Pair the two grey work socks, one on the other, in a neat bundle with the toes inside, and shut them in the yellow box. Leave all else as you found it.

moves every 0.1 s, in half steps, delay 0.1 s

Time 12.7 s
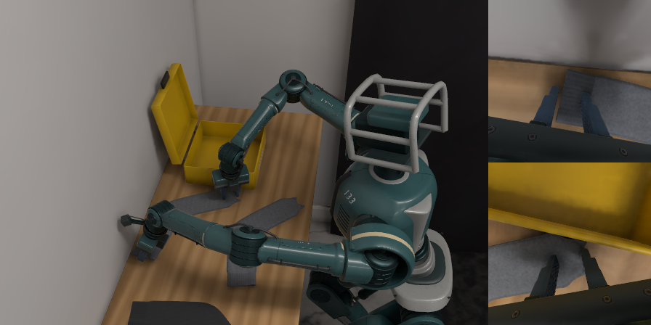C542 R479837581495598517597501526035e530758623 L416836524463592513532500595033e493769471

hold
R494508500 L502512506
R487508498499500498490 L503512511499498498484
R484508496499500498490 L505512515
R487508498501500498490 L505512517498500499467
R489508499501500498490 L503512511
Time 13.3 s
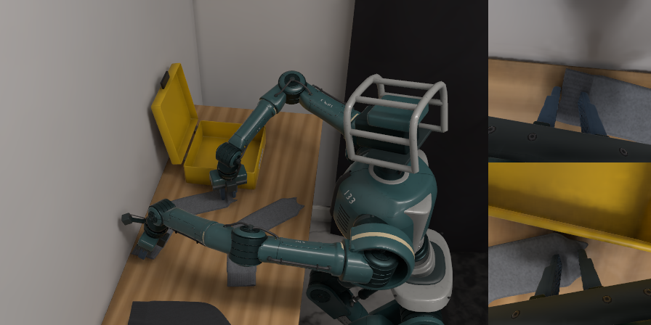C542 R476837580495599516597501526021e529759621 L416836526463592513531499595019e493769473

R493508498500500500490 L501512504
R498508501500500500493
R501508502501498498495
hold
hold
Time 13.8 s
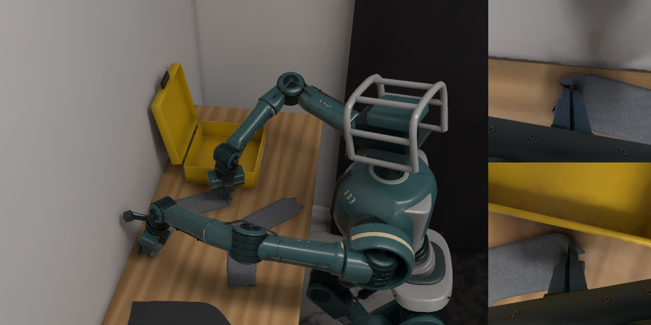C542 R475837580495599516596501527003e528759621 L416836527463592512531500595002e493769474

R502498499 L506502498
R503484497 L510488497499500498500
R506460492 L517464495
R509440489500502500500 L527442492501500498500
R523436487498500499500 L543434485500498494500
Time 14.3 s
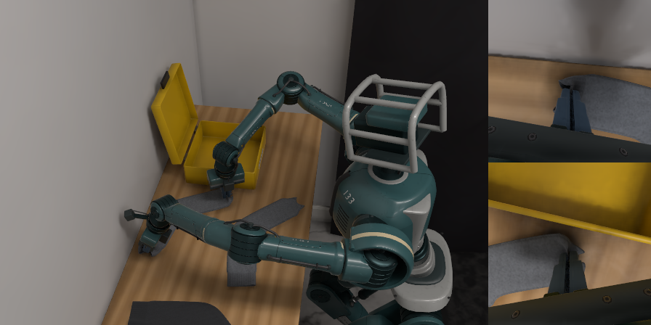C542 R476831579496599517596500526003e530756621 L419831527463592512531500595002e494762469

R536440487497494497500 L556440479499494490500
R553446488495490497500 L573448472498490488500
R565456488495488497500e535472527 L584456466497488484500e524438449
R570464489493488496500e538476528 L590462464497488482500
R570470489490488495500 L592470466496486478500
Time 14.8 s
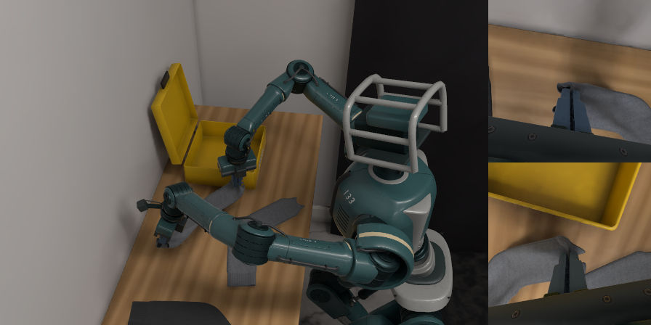C542 R489817575496599512594500533003e538748627 L437817519472596508524499597002e499746456

R567484492488486493500 L594484465496484474500
R565496493485484492500 L594496465496484472500
R563506495484484488500 L595504467495484470500e515486466
R560510497482486489500 L593510470496484468500e512490471
R556512498483486491500 L589510471496486468500
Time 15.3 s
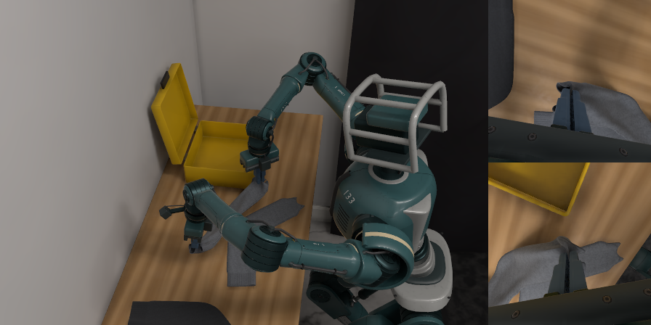C542 R508814574503600498588499547003e548751637 L464815509497600502509498600002e504741446

R551510497485486492500 L582510473495486470500
R539506497488490493500 L561508480497490478500
R525504499492494494500 L538504488498494486500
L519502494498496492500
L506502498499498496500
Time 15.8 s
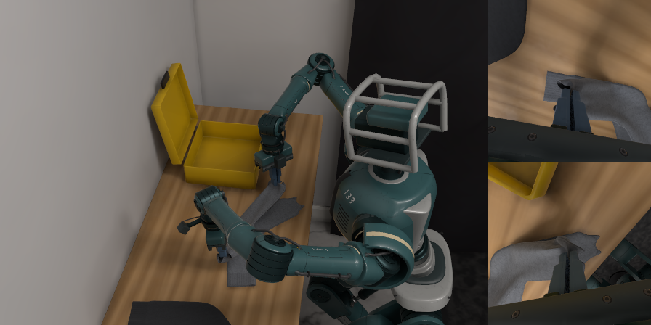C542 R517816573508599489584499554003e553755642 L478816505514599500501500600002e505741441

R500500500
hold
hold
hold
R507514496501500502500 L509512495501498504500
R515528489506500505500 L519526492500498508500
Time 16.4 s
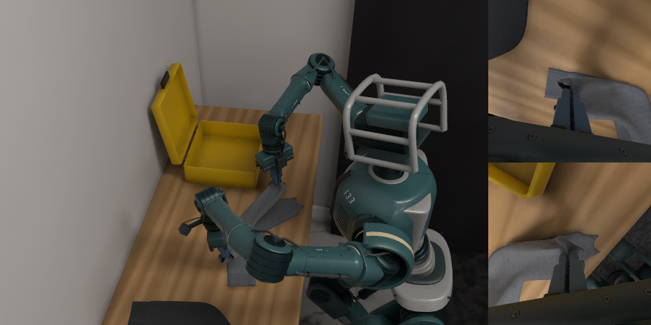C542 R517817573508599489584499554003e553756642 L479817504514599500500500600002e505742440

R524540484509502508500e486498490 L526540488500496513500
R528546481511502509500e481494487 L529546485500496515500e505512474
R528550483511502507500e477500486 L529550485500496513500e500520473
R525548486508500506500e474506485 L525550486501498510500e497524478
R522546489506500505500e477508486 L522546489500500508500e494528481
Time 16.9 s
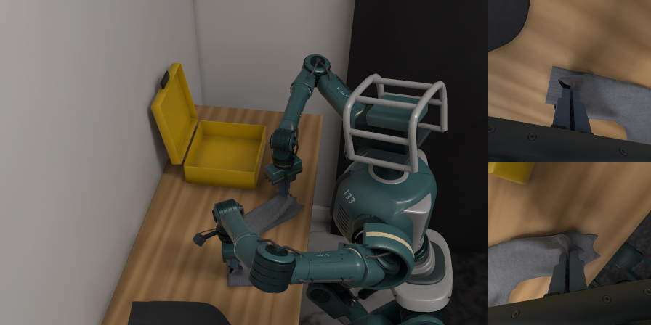C542 R523828569502600497585500553003e547756638 L485828501503600500497500600002e506745434

R518540490503500503505 L518538490500500506510e494524487
R511526495502500501500 L511526495501500502505
R506514498500500500514 L505514496500500500511
R507506504500500500500 L502508491
R511502507500500500520 L500504487500500500528
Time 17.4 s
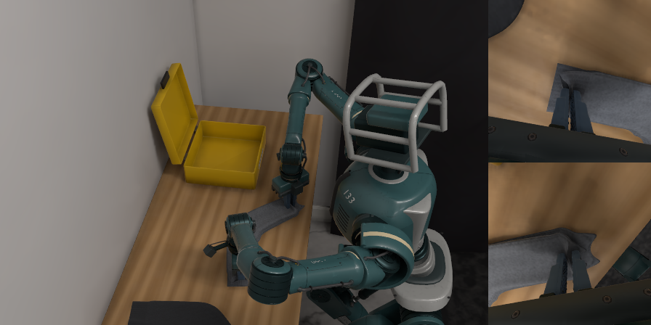C542 R527835567500600499585500553019e545758637 L489835499500600500497500600010e505749432

R513500509 L500500485
R513500509 L500498485
R511490507 L500496487
R507478504500500500514 L502494491
R500474500 L501492496
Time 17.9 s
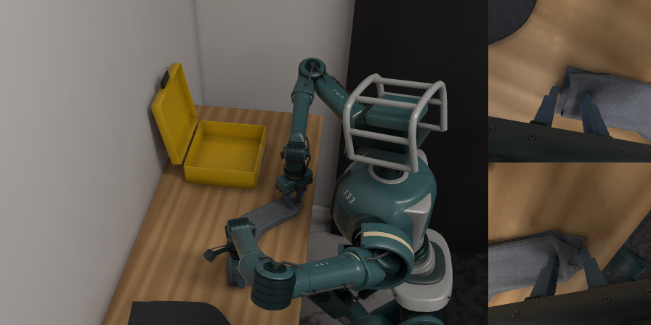C542 R530834569500600499585501553038e548757639 L489835495500600501497499600033e507749428

R495480497500500500520 L500492500502500499504
R489490493499500502500 L499496504504500501500
R487498491499500502509 L499500504506500500500
R487502491499500502500 L499500502506500500500
R489502493499500502500 L499500502
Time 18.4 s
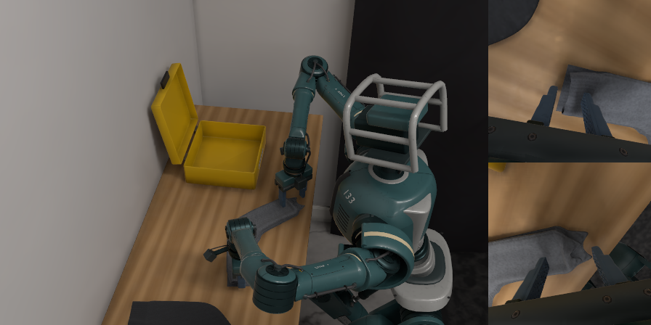C542 R528831568499600499585502553066e547756638 L489834496500600504497496600037e508750426

hold
R498500501
hold
hold
R500504500 L500502500
R500520500 L500510500502500499500
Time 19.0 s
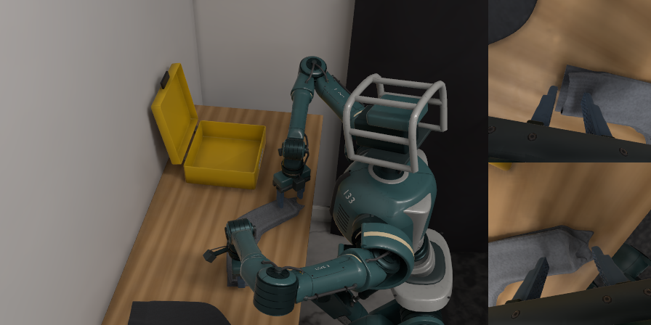C542 R527831567497600498585503553066e547756638 L489834496500600505497495600037e508750426

R498536501 L501518502
R498532501 L502516499
R500516500 L500510500
R500506500 L500508500
R500506500 L501510502
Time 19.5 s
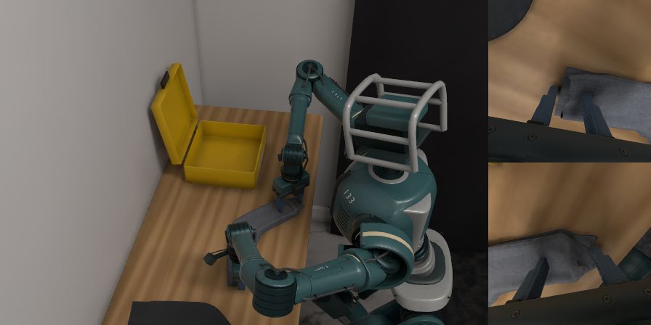C542 R527836567497600498585503553066e545759638 L489837496500600506497494600037e507751426

hold
hold
R500506500
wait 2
R495506497 L501508504
R492506494500498500490 L501508510498500499489
R489506491500498500490 L500508513
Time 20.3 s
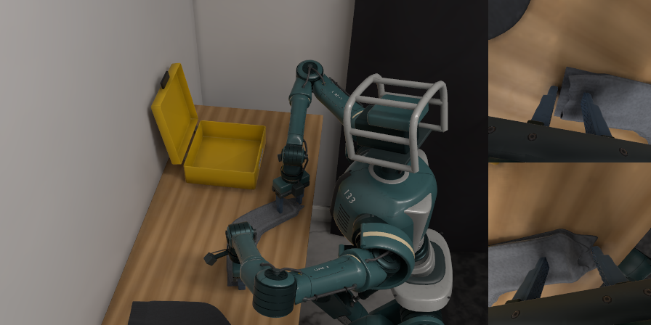C542 R526836567497600498585503553065e544759637 L489837497500600506497494600035e507751427

R487506491499500498490 L500508513499500498477
R488506493499500498490 L501508510
R487506491500500500490 L500508508498500501491
R488506493500500500490 L500510506498500501493
R488506493499500498490 L501510504498500499495
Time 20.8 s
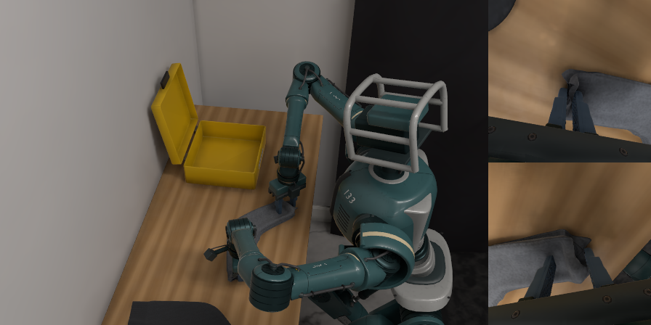C542 R522836564497600498585504553034e542759635 L489837500499600506497494600005e505751430

R488506493501500498490 L501510502
R488506493502500499490
R493508496500500500490
R495508497499500498490
R498508501501500498491 L500510500500500500490
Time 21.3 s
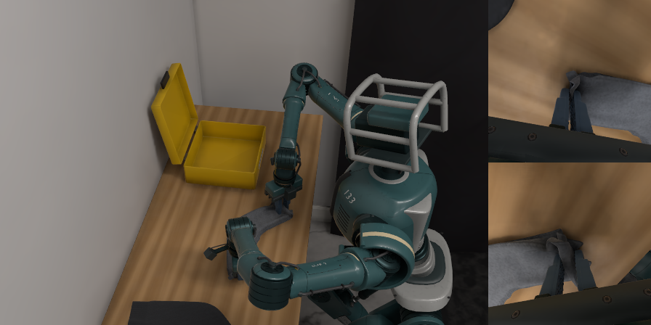C542 R520836563497600498585504553014e540759633 L489837500500600505497495600005e505751430

R501508502501500498493
R502508501499500498495
hold
hold
R498502501501498498500 L500510500502500499500
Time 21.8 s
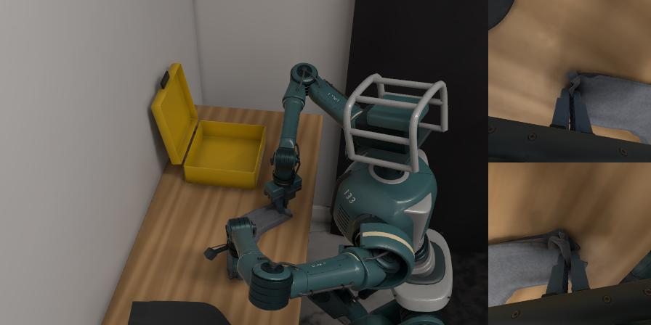C542 R520836563497600498585504553007e540759633 L489837500499600506497494600004e505751430

R493492498503496497500 L500508500504500499500
R484474488503490497500 L502506499508502500500
R471456480503484495500 L501504498513502500500
R460448472503480495500 L501502498518500499500
R452452466503478497500 L501500498523500499500
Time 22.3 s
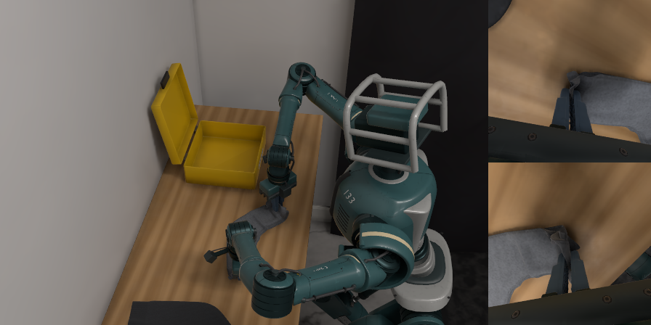C542 R514828559500600500579500562006e536755629 L489837500500599515497485599004e508754424

R447464462501474498500e469478453 L499498498525500501500
R443478457499472498500e463492448 L500498500527500500500
R446496452500472500500e462502451 L500498500529500500500
R451514448500474500500 L500500500530500501500
R460530451501476502500 L499500498523500501500
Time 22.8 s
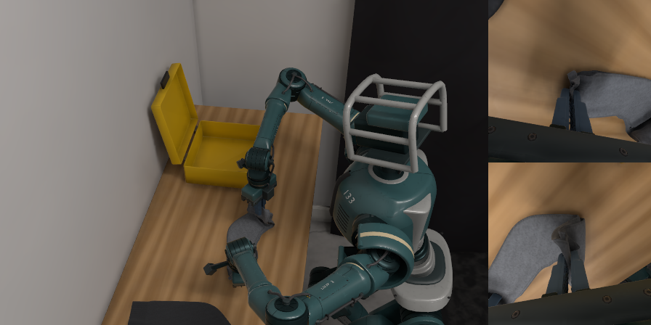C542 R500824547501600500561499579006e526754615 L489836500499592539497461592004e515761412

R466540458501480502509 L500500500517500501500
R474540468498486501500
R482534476498492501515 L502500499504500499500
R488524483500496500500
R492512488
